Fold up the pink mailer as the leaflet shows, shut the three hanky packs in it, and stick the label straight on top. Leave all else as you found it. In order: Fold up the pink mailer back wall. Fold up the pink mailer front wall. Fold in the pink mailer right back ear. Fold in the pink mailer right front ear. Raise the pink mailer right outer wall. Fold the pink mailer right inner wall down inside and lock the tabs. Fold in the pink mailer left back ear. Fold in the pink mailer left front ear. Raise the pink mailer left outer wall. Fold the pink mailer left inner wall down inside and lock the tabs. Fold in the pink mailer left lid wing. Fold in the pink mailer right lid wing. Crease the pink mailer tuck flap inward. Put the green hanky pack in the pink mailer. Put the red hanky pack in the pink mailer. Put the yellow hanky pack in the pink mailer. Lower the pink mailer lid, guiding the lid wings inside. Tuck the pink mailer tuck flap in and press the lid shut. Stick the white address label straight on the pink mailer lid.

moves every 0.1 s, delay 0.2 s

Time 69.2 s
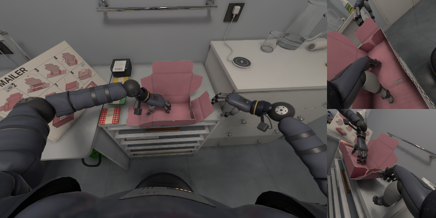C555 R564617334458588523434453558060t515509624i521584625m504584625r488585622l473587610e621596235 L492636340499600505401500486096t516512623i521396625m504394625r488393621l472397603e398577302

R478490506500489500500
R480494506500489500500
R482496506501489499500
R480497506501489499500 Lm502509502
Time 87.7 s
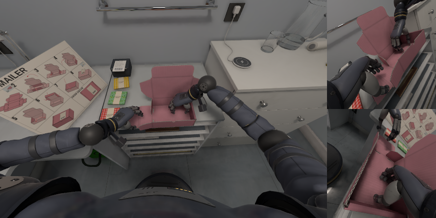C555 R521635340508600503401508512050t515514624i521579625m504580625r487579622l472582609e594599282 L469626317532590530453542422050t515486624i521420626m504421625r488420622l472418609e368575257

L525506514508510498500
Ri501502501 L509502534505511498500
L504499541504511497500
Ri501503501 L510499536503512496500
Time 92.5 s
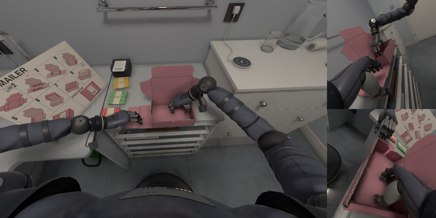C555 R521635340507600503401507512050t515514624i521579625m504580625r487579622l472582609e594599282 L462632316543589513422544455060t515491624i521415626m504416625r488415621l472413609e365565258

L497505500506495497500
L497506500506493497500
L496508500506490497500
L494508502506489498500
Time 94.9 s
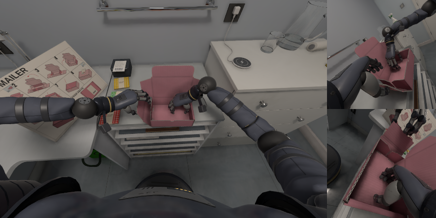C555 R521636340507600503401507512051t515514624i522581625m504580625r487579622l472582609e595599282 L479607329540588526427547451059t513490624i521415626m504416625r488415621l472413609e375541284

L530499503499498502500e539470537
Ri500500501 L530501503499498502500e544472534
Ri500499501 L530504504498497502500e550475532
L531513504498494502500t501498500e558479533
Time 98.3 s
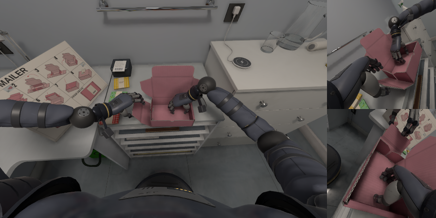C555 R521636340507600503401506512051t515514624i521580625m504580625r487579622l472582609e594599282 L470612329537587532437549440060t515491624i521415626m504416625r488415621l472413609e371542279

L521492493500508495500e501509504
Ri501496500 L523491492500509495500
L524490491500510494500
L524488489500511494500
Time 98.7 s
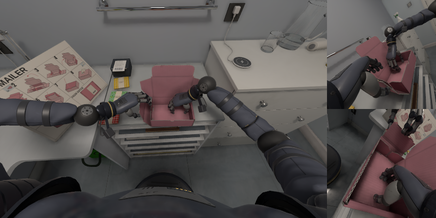C555 R521635340507600503401506512051t515514624i521579626m504580625r487579622l472582609e594599282 L479609325546584527433553448060t515491624i521415626m504416625r488415621l472413609e372546281

L524487488500511494500e501516502
L524487488500511494500
L522486487500512494500
L521485487501512494500
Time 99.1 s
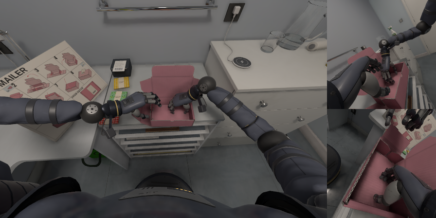C555 R521635340507600503401506512050t515514624i521579626m504580625r487579622l472582609e594599282 L490603320557580518430559460060t515491624i521415626m504416625r488415621l472413609e373551283

L519486487501511494500
L516486488501510495500
L514486490501510496500
L511487491501509496500e504526496
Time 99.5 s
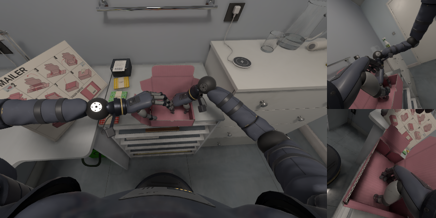C555 R521635340507600503401506512051t515514624i521579626m504580625r487579622l472582609e594599282 L498596313566575509430566473060t515491624i521415626m504416625r488415621l472413609e375560283

L507489493501507497500e503528492
Ri500495500 L504491496502506498500e503526492
L501492499502504499500e503525491
L497494502502503500500e503525489
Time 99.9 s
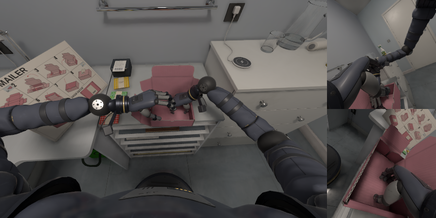C555 R521635340507600503401506512051t515514624i521579625m504580625r487579622l472582609e594599282 L502591310570572503430569483060t515491624i521415626m504416625r488415621l472413609e376570281

L494496505501501501500e502523487
L490499507501499502500e502522485
L486501510501497504500e502521483
L483504512500495505500e502520482
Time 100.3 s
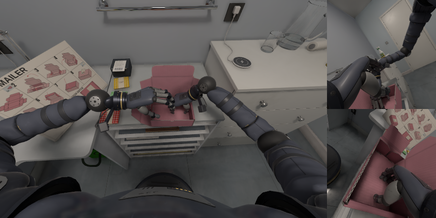C555 R521635340507600503401506512051t515514624i521579625m504580625r487579622l472582609e594599282 L499589311569573503428568485060t515491624i521415626m504416625r488415621l472413609e377581275

L481506514499494505500e502518482
L477508514499493506500e501517480
L474509514498492507500e501515479
L472511514497491507500e501513479
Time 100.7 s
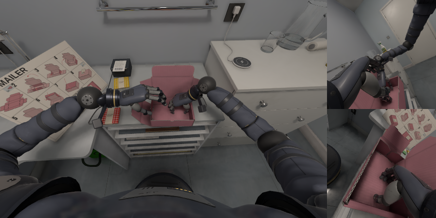C555 R521635340507600503401506512050t515514624i521579625m504580625r487579622l472582609e594599282 L489592317562578508425562478060t515491624i521415626m504416625r488415621l472413609e378589267

L471512514497490507500e500512479
L469513512497489507500e500510479
L468514510496489508500e500508479
L468513509496490508500e500506481
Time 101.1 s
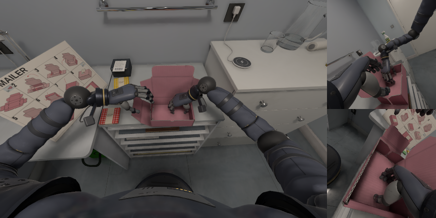C555 R521635340507600503401506512050t515514624i521579625m504580625r487579622l472582609e594599282 L476597323552584513423553464060t515491624i521415626m504416625r488415621l472413609e378594257

L469512508496490507500e500505482
L471512506496490507500e500504483
L473512504496491506500e500503485
L475510503496492505500e500502487
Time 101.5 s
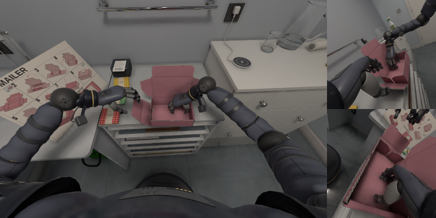C555 R521635340507600503401506512051t515514624i521579625m504580625r487579622l472582609e594599282 L461603326540590515425542449060t515491624i521415626m504416625r488415621l472413609e378597249

L478508502496493505500e500502489
L481507501497494505500e500501491
L486506500498495503500e500500492
L490504501498496502500e500500495
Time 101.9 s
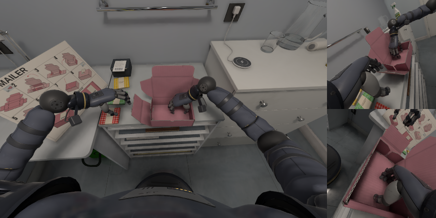C555 R521635340507600503401506512050t515514624i521579625m504580625r487579622l472582609e594599282 L450608326532594514429533438060t515491624i521415626m504416625r488415621l472413609e378597244

Ri501495499 L494502501e500500498
hold
L500500500500500501500
hold
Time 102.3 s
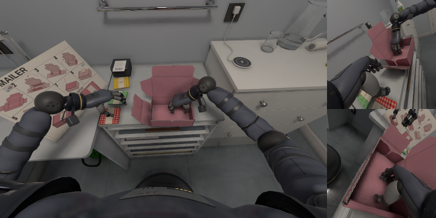C555 R521635340507600503401506512050t515514624i521579625m504580625r487579622l472582609e594599282 L448608326530594513430532436060t515491624i521415626m504416625r488415621l472413609e378598242

L501500501
Ri500496501 L501501501
L502512504502499497500
L504525508506498494500
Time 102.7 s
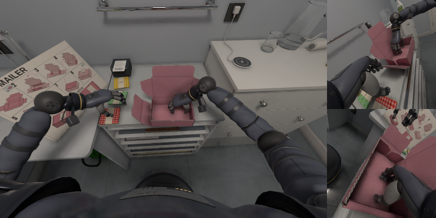C555 R521635340507600503401507512050t515514624i521579625m504580625r487579622l472582609e594599282 L448609327530594514430532436060t515491624i521415626m504416625r488415621l472413609e378597242

L507531510508498492500
L510530510507498492500
Ri500497500 L517515507505502495500
L524495505502506498500
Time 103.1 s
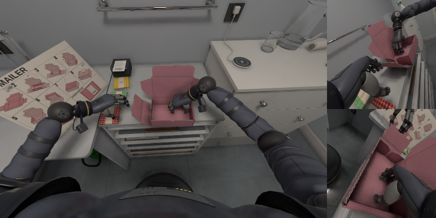C555 R521635340507600503401507512050t515514624i521578625m504580625r487579622l472582609e594599282 L451620330539589523436545437060t515491624i521415626m504416625r488415621l472413609e386606235

L527484505500508500500
Ri501498500 L528483504500509501500
L532485505501512501500
L537488507501516501500e516506540
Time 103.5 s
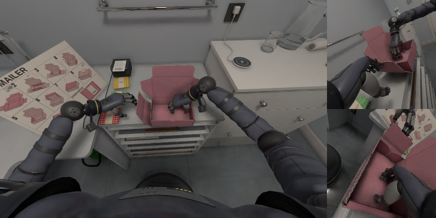C555 R521635340507600503401507512050t515514624i521578625m504580625r487579622l472582609e594599282 L462615332543588520430546446060t515491624i521416626m504416625r488415621l472413609e388608245

L541496508502517501500i501500499e522508540
Ri500498501 L543504507503516501500e524508536
L535510506503516503500e522505531
L524514506503516504500
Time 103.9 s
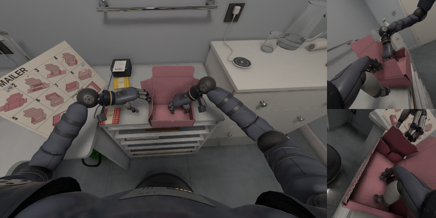C555 R521635340507600503401507512050t515514624i521579625m504580625r487579622l472582609e594599282 L479614334545588512418546466060t515491624i521416625m504416625r488415621l472413609e396611262

L516516507502516506500
L512517507501515508500
L507512505500510506500i500498501
Ri500499500
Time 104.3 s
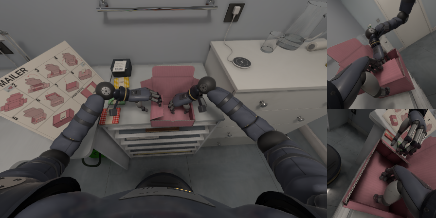C555 R521635340507600503401507512050t515514624i521578626m504580625r487579622l472582609e594599282 L487620337539592505409539488059t515491624i521416625m504416625r488415621l472413609e404610274

hold
L500501500i500501500
Lm500499501
Ri501499500 L502504500500502502500t500494500i500508499m500505500r500505500l500505500
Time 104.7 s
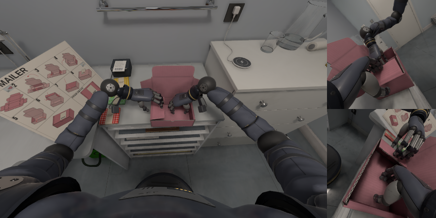C555 R521635340507600503401507512050t515514624i521579626m504580625r487579622l472582609e594599282 L488621337538593503408538491060t515491624i521415626m504416625r488415621l472413609e404610275

L503508500500505505500i500505500
Ri501499500 L505510500499507507500i500505500r500505500l500504500
L505511499499508507500t500496500i500504500m501505500r500505500l500504500
L504511499500506509500t500496500m501505500l500504500
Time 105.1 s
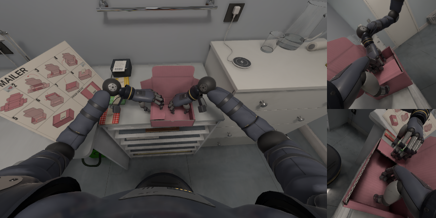C555 R521635340507600503401507512050t515514624i521579625m504580625r487579622l472582609e594599282 L488624336532595501405532497050t515486624i521421625m503419625r488420622l472418609e406609278

Ri500499500 L503511500500503512500t500495500m500501500r500505500l500505500
L501510501500501512500t500493500i500502500
L500508502500500510500t501492499i500503500m500501500r500504500l500504500
L500507502500500508500
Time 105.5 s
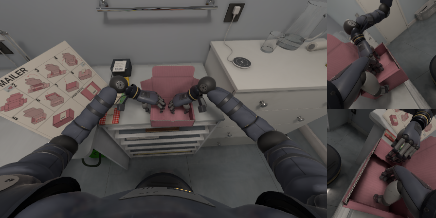C555 R521636340507600503401507512050t515514624i521579625m504580625r487579622l472582609e594599282 L489628336517599500401517503045t515484624i521424625m504422625r488425622l472423609e408607284

Lt500494499i500504500m500503500r500503500l500503500
Li500504500l500502500
Li500504500m500502500r500502500l500502500
Ri501499501 Lt500495500
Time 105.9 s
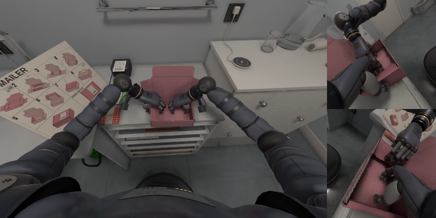C555 R521636340507600503401507512050t515514624i521579625m504580625r487579622l472582609e594599282 L488629336510600500401510503040t515480624i521426625m504425625r488429622l472427609e408606286

Lr500501500
L500504502500500501500
L499507503500500503500t500492499i499505499m500502500r500501500l500502500
L498509504500499504500i499506499r500502500
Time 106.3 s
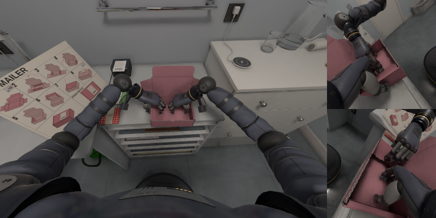C555 R521635340507600503401507512050t515514624i521579625m504580625r487579622l472582609e594599282 L488629337509600500400509503038t515480624i521427625m504426625r488430622l472428609e409605286

L498508504500499503500t500493499m500503500l500502500
Ri500499501 L498507504500500503500t499492499i500506499r500502500l500502500
L498507504500500503500t499492499m500503500r500502500
L498504504500500502500t499491498i500506499r500502500l500502500
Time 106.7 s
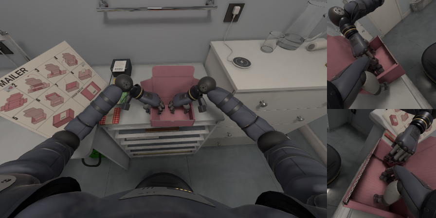C555 R521635340507600503401507512050t515514624i521579626m504580625r487579622l472582609e594599282 L487632337504600500400504503030t516475624i521431625m504428625r488432621l472430609e409605287

L498501503500500501500t499491498i500506499m500503499r500502500l500502500
Ri501500500 L497499503t499491498i499507499m500503499r500502500l500502500
L497497503t499491498i499508498m500503499r500502500l501502500
L497497503t500490498i499510498m500503500r500503500l501502500
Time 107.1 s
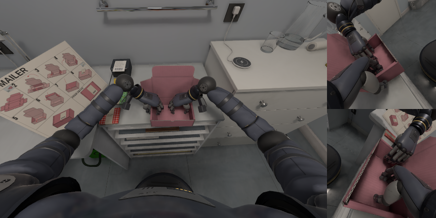C555 R521635340507600503401506512050t515514624i521579626m504580625r487579622l472582609e594599282 L485633338501600499400501503022t516470623i521433625m504432624r488434622l472432609e409604287

L496497502t500490497i500512497m500504500r500503499l500502500
L497497502t500488497i500512497m500504500r500504499l500502500
Lt500487496i499514496m500505499l500503500
Ri500498500 Lt500486495i499515496m500505498
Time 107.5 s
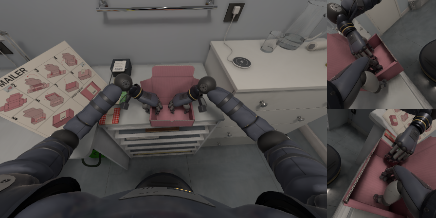C555 R521635340507600503401506512051t515514624i521580626m504580625r487579622l472582609e594599282 L484632337501600499400501503019t516468623i521434625m504433625r488435622l472435609e408604287

Lt500484495i499516496m500506498r500504499l500502500
Lt501483494m500506498
Lt501482494i499517495m501507498r500504499l500501500
Ri500497500 Lt501480493i499518494m501507498r501504499l500502500
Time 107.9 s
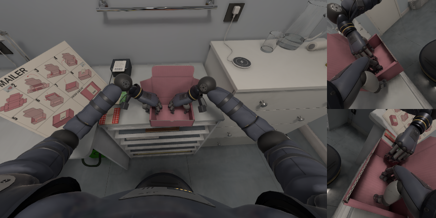C555 R521635340507600503401506512051t515514624i521580625m504580625r487579622l472582609e594599282 L485632337501600499400501503018t515467623i521435626m504435624r487436622l472437609e408604287

Lt501479492i499518494m501508498r501505499
L500496502500499497500t501477492i499518494m500507498
L502495502500499493500t502477491i500517494m500507498r500504499l500501500
Ri501498500 L502495501501500493500t502476490i500516494m500506498r500503499l500502500
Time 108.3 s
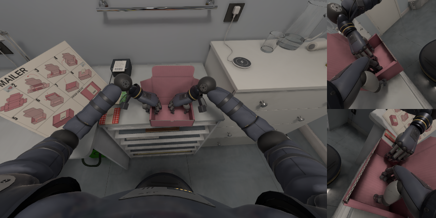C555 R521635340507600503401506512050t515514624i521578625m504580625r487579622l472582609e594599282 L485632338504600499400504503009t515464623i520440625m504439624r488440621l472439609e408604286

L500497501501500496500t503477490i500516494m500506498l500503500
Ri501502501 L499498501500500501500t503477490i499516494m500506498r500502500
R503508499i501503501 L500500501500500506500t503476489i498517493l501503499
L500500501500500506500t503474488i498519492m500507497r500503499
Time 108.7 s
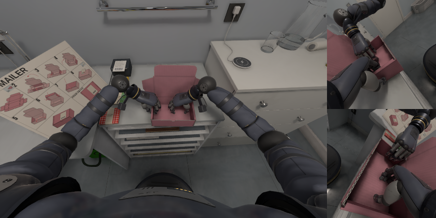C555 R521635340507600503401507512049t515514624i521576625m504580625r487579622l472582609e594599282 L485632338508600500400508503004t515461622i522442625m504442624r488441621l472441610e407605285

Ri501503501m500499500 Lt503473487i498519492m500508497r500503499
Lr500503499l500501500
Ri500503501
L499500500t501474488i495516493
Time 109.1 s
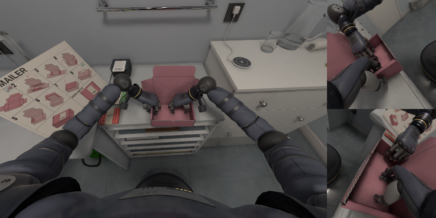C555 R521635340507600503401507512049t515514624i521578625m504579625r487579622l472582609e594599282 L484632338503600500400503503003t516462623i525443625m504443624r488443621l473443609e408604286

Ri500503501 L499509500t500480492i495513495m500505498r500501500
Ri500504501 L499519500t500484494i496511496m500503499
Re504495503 L498520501t500487495i498509496
Re510486507 Lt501487496i499508497m501502500
R501508501e512481509 Lt501489497i499507498r500501500
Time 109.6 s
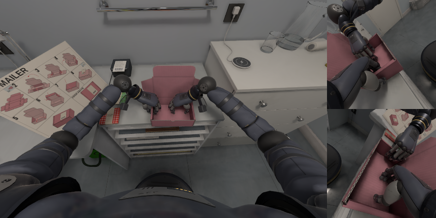C554 R522636341508600504401507512050t515514624i520578626m504579625r487579622l472582609e595598283 L485633339504600501400504503004t515462623i521443625m504443624r488442621l472443609e408605287

Ri502504500e512479509 Lt501489497m500502500
Re511478510 Lt501490497i499507498
R502507500e509478510 Lt501491497i500506498m500502500
R502496500e507481508
